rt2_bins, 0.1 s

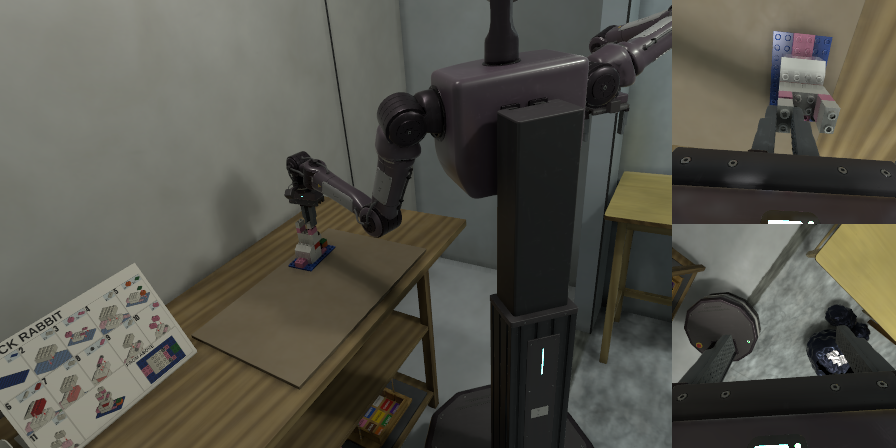R 369 -491 299, 0 0 -100, 0 -100 0, 110. L 466 467 157, 0 1 -100, 64 77 1, 15. Base. Camera -957 487 864, 89 -6 -46, -15 -98 -15

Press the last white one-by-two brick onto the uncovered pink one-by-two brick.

0 128 128 128 128 128 128 0 128 128 128 128 128 128 240 128 128 128
